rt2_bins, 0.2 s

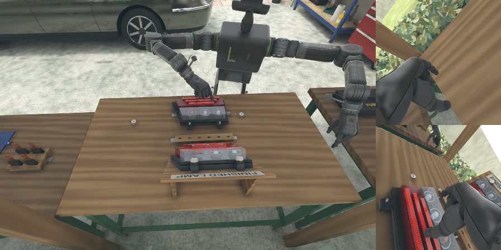R 468 -165 121, 6 23 -97, 40 89 23, 57, tips 15 -2 125, 15 97 126, 6 43 74, -10 40 66, -21 38 60. L 573 461 74, 0 0 -100, -100 -1 0, 47, tips 15 -5 125, 15 -89 126, 6 -43 74, -10 -40 66, -21 -39 60. Base. Camera 1200 -88 783, -62 -14 -77, -21 98 -1

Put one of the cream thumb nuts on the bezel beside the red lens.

0 125 158 128 116 120 161 139 128 132 128 128 122 128 128 128 128 128 128 128 128 128 128 128 128 128 128 128 128 131 128 128 128 128 128 128 128 128 128 128 128 128 128 128 128 128 128 128
